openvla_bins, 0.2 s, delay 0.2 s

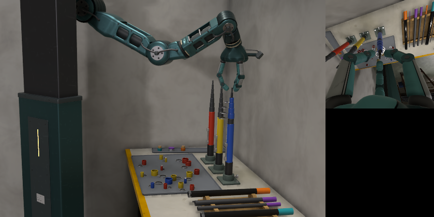R 259 -80 1535, -2 98 18, -59 13 -79, 26, tips 0 -21 152, 18 11 153, -18 11 152. Base. Camera 548, 1 -99 -17

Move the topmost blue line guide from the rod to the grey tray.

128 138 130 128 128 128 45 128 128 128 128 128 128 128 128 128 128 128 128
